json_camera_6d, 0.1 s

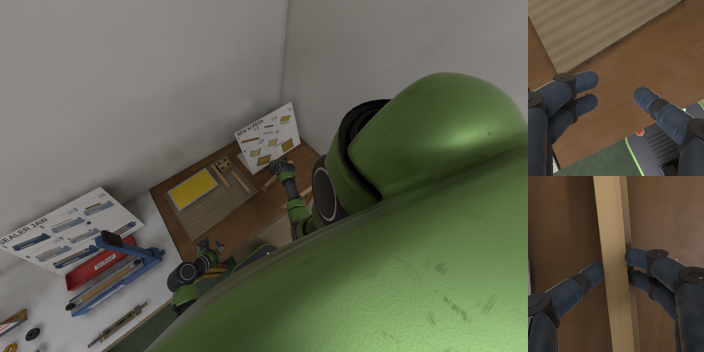R 89 -15 1082, 17 26 95, 73 61 -31, 17, tips 0 -17 145, 12 16 147, -12 18 147. L -244 311 809, -21 -9 97, 98 1 21, 31, tips 0 24 146, 12 -24 147, -12 -24 147. Base. Head -37 62. Camera 1813, -1 -46 -89
{"right": {"position": [0.089, -0.015, 1.082], "rotation": [0.659, -0.747, 0.087, 0.732, 0.609, -0.305], "gripper": 0.017, "thumb": [0.000, -0.017, 0.145], "index": [0.012, 0.016, 0.147], "middle": [-0.012, 0.018, 0.147]}, "left": {"position": [-0.244, 0.311, 0.809], "rotation": [0.033, -0.996, -0.086, 0.978, 0.014, 0.209], "gripper": 0.031, "thumb": [0.000, 0.024, 0.146], "index": [0.012, -0.024, 0.147], "middle": [-0.012, -0.024, 0.147]}, "base": [0.000, 0.000, 0.000], "head": [-0.644, 1.081]}

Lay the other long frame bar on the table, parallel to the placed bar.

{"right": {"position": [0.107, -0.018, 1.107], "rotation": [0.753, -0.658, -0.007, 0.608, 0.699, -0.376], "gripper": 0.002, "thumb": [0.000, -0.011, 0.143], "index": [0.012, 0.009, 0.145], "middle": [-0.012, 0.011, 0.144]}, "left": {"position": [-0.244, 0.311, 0.809], "rotation": [0.033, -0.996, -0.087, 0.978, 0.014, 0.210], "gripper": 0.031, "thumb": [0.000, 0.024, 0.145], "index": [0.012, -0.023, 0.146], "middle": [-0.012, -0.023, 0.146]}, "base": [0.000, 0.000, 0.000], "head": [-0.644, 1.081]}
